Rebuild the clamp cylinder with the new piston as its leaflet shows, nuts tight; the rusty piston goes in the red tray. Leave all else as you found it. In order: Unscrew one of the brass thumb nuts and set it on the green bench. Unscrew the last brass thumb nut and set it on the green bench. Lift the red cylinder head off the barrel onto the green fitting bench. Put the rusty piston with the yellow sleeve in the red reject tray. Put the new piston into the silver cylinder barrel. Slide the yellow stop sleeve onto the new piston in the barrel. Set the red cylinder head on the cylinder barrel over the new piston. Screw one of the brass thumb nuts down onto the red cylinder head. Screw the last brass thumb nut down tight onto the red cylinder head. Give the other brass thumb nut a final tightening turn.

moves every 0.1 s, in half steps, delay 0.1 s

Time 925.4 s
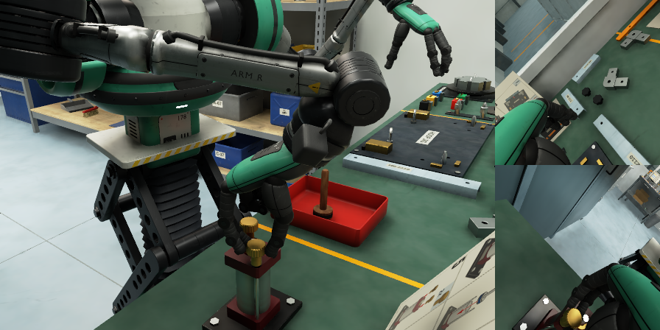C524 R502575357500600500407500538021t515527625i524563625m507563626r490540566l479539560e447512359 L590547485500600500433500574096t515512623i521394624m504394625r488393622l472396602e539560549

R500500500500508500500t500501500i500499500m500498499
R502500499500516500500t500506499i500498499m500496498l500500499
R502500499500534500500t501510498i499497499m499494499r500500497l501500497
R500500500500570500500m499494498e478504491
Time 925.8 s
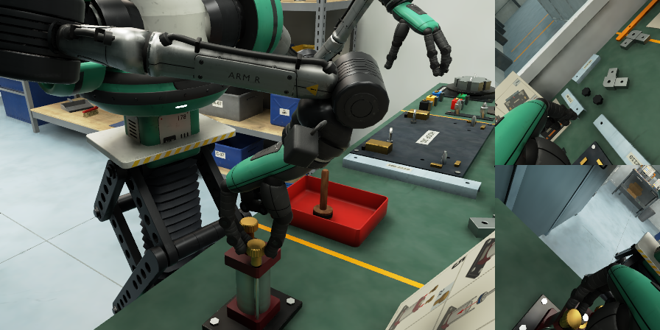C524 R502575357500600500411500545019t515527624i524562625m507562626r490540566l478539559e447513359 L590547485500600500433500574096t515512623i521394624m504394625r488393622l472396602e539560549

R499500498500602500500i499495499r500500497l501501497
R499500498502618499500t501509498m500494498r500500497l501500497e437506478
R499500498502620499500t501510497i499494498l500500498
R499500498502620499500t502511497i499494498m500493497r500500497l500500498e400502478
